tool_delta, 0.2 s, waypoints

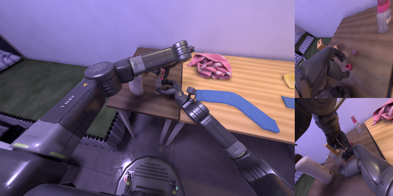R 55 406 363, -89 26 38, 40 -1 92, 29, tips 16 23 124, 24 67 126, 6 67 125, -10 43 56, -22 42 51. L 73 417 465, -1 100 0, 60 0 -80, 40, tips 15 -19 124, 23 -75 126, 6 -74 125, -10 -40 66, -22 -39 59. Base. Camera 458, -2 81 58, 100 3 0

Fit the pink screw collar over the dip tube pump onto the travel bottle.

R500500500500500500485t502530490i498482494m500487495r500499500l500500500 L498500516t500500500i500499500m500500500r500500499l500500500 B500500500
